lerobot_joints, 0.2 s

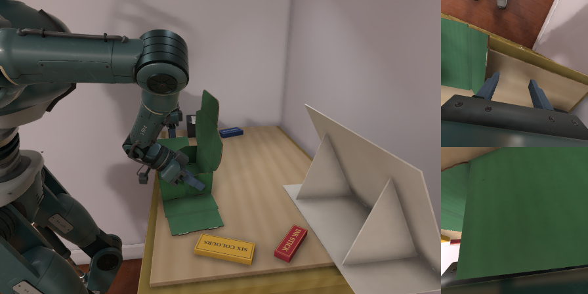R joints 90 9 -139 112 -157 75 -42, 448 -73 828, 74 -3 -68, 4 100 0, 2. L joints 53 60 -73 105 66 -81 45, 414 307 830, 1 4 -100, -1 100 4, 62. Torso joints 421. Base. Camera 321 -760 1237, 24 89 -39, 96 -27 0
{"right_j1.pos": 90.5, "right_j2.pos": 9.4, "right_j3.pos": -138.8, "right_j4.pos": 112.4, "right_j5.pos": -156.6, "right_j6.pos": 75.4, "right_j7.pos": -42.4, "right_grip.pos": 2, "left_j1.pos": 52.9, "left_j2.pos": 60.4, "left_j3.pos": -73.0, "left_j4.pos": 105.3, "left_j5.pos": 66.4, "left_j6.pos": -81.1, "left_j7.pos": 45.2, "left_grip.pos": 57, "t1.pos": 420.7, "forward.pos": 0.0, "left.pos": 0.0, "turn_left.pos": 0.0}

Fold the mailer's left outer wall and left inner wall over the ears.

{"right_j1.pos": 88.6, "right_j2.pos": 8.8, "right_j3.pos": -139.7, "right_j4.pos": 111.0, "right_j5.pos": -159.2, "right_j6.pos": 76.4, "right_j7.pos": -40.7, "right_grip.pos": 0, "left_j1.pos": 54.8, "left_j2.pos": 62.2, "left_j3.pos": -69.9, "left_j4.pos": 109.4, "left_j5.pos": 70.6, "left_j6.pos": -83.0, "left_j7.pos": 46.0, "left_grip.pos": 57, "t1.pos": 419.8, "forward.pos": 0.0, "left.pos": 0.0, "turn_left.pos": 0.0}
